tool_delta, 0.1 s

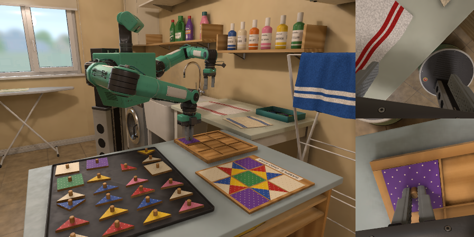R 53 405 1117, 0 100 0, 87 0 49, 11. L 213 218 1612, 0 100 0, -50 0 -87, 110. Base. Camera 439, 0 26 96, 100 1 0

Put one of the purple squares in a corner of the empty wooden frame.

R500499500500500500510 L500500500500500500500 B500500500
